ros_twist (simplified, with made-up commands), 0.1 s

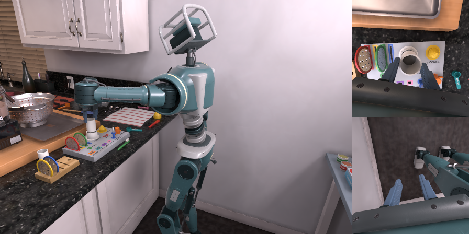R 3 -334 478, -8 26 -96, -21 94 28, 40. L 520 197 1057, 20 -7 -98, -24 -97 1, 48. Base. Camera -352 1055 1529, 36 -86 -37, -92 -40 2

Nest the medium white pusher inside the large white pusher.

right_twist: {linear: {x: 0.000, y: 0.000, z: 0.000}, angular: {x: 0.00, y: 0.00, z: 0.00}}
right_gripper: {position: 0.040}
left_twist: {linear: {x: 0.000, y: 0.005, z: -0.012}, angular: {x: 0.00, y: 0.00, z: 0.00}}
left_gripper: {position: 0.041}
cmd_vel: {linear: {x: 0.000, y: 0.000}, angular: {z: 0.00}}
